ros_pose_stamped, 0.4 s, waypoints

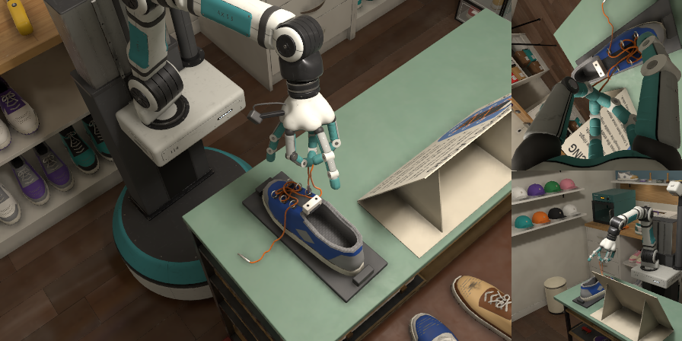R 626 32 223, 36 -23 -90, 1 97 -24, 0, tips 0 -6 135, 89 -29 145, 4 4 136, -7 4 134, -89 -29 145. Base. Camera 1087 -420 1114, -48 33 -81, 66 75 -8
pose: {position: {x: 0.6257, y: 0.0321, z: 0.2234}, orientation: {x: -0.020, y: 0.975, z: -0.120, w: 0.184}}
gripper: {position: 0.0000}
thumb: {thumb_x: 0.0000, thumb_y: -0.0063, thumb_z: 0.1351}
index: {index_x: 0.0892, index_y: -0.0291, index_z: 0.1448}
middle: {middle_x: 0.0039, middle_y: 0.0041, middle_z: 0.1357}
ring: {ring_x: -0.0069, ring_y: 0.0045, ring_z: 0.1338}
little: {little_x: -0.0888, little_y: -0.0291, little_z: 0.1453}
base: {forward: 0.0000, left: 0.0000, turn_left: 0.000}

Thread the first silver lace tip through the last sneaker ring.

pose: {position: {x: 0.6256, y: 0.0321, z: 0.2235}, orientation: {x: -0.020, y: 0.975, z: -0.120, w: 0.183}}
thumb: {thumb_x: 0.0000, thumb_y: 0.0046, thumb_z: 0.1255}
index: {index_x: 0.0889, index_y: -0.0290, index_z: 0.1449}
middle: {middle_x: -0.0038, middle_y: -0.0046, middle_z: 0.1277}
ring: {ring_x: 0.0010, ring_y: -0.0011, ring_z: 0.1270}
little: {little_x: -0.0885, little_y: -0.0290, little_z: 0.1454}
base: {forward: 0.0001, left: -0.0001, turn_left: 0.000}
